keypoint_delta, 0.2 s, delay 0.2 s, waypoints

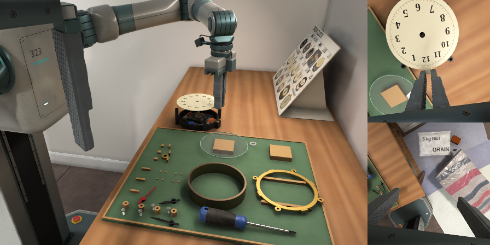R -157 159 215, 0 100 0, -74 0 -68, 128. L 117 416 890, 2 100 -1, 54 0 84, 11. Base. Camera 508, 0 48 88, 100 0 0

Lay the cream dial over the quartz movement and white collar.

R500500500 L504508497493499491505499509 B500500500
